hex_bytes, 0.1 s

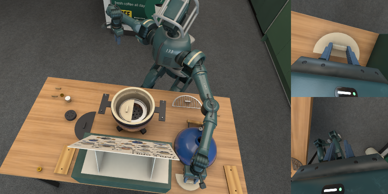R -151 879 1062, -1 100 0, -49 0 87, 28. L 308 1087 176, -4 96 -27, -99 -1 10, 43. Base. Camera 1879, 5 83 56, 100 -5 0

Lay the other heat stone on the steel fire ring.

800800800800800800BDC82A801773800800800B20800800800
